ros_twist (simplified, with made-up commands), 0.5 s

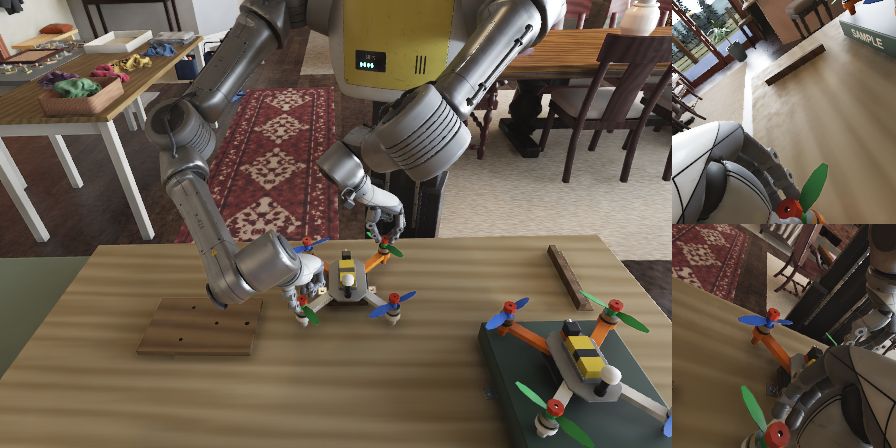R 459 -83 903, -1 0 -100, -100 4 1, 32, tips 15 27 134, 25 75 136, 7 75 135, -11 43 71. L 203 21 904, 0 0 -100, 50 -86 0, 13, tips 16 -37 133, 26 -66 135, 6 -65 135, -11 -47 60. Base. Camera 976 220 1532, -74 -31 -59, -37 93 -3

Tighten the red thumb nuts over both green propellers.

right_twist: {linear: {x: 0.000, y: 0.000, z: 0.000}, angular: {x: 0.00, y: 0.00, z: 0.00}}
right_gripper: {position: 0.032}
right_thumb: {thumb_x: 0.000, thumb_y: 0.000, thumb_z: 0.000}
right_index: {index_x: 0.000, index_y: 0.000, index_z: 0.000}
right_middle: {middle_x: 0.000, middle_y: 0.000, middle_z: 0.000}
right_ring: {ring_x: 0.000, ring_y: 0.000, ring_z: 0.000}
left_twist: {linear: {x: 0.000, y: 0.000, z: 0.000}, angular: {x: 0.00, y: 0.00, z: 0.00}}
left_gripper: {position: 0.015}
left_thumb: {thumb_x: 0.002, thumb_y: 0.038, thumb_z: 0.012}
left_index: {index_x: 0.004, index_y: -0.022, index_z: 0.007}
left_middle: {middle_x: -0.001, middle_y: -0.015, middle_z: 0.005}
left_ring: {ring_x: 0.000, ring_y: 0.000, ring_z: 0.000}
cmd_vel: {linear: {x: 0.000, y: 0.000}, angular: {z: 0.000}}
